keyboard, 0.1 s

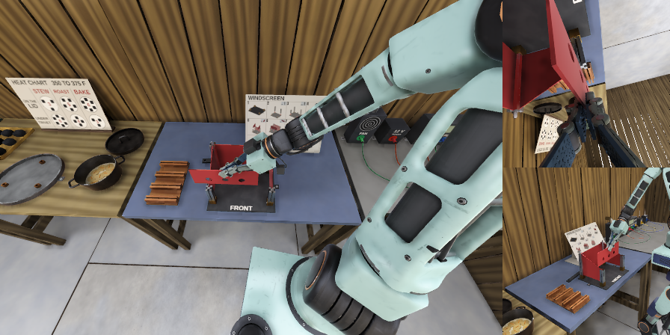R -86 491 339, -75 66 3, -3 0 -100, 2. Head 11 54. Camera 729, 0 81 59, 100 0 0

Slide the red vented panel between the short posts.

> d12 f5 s1 x2
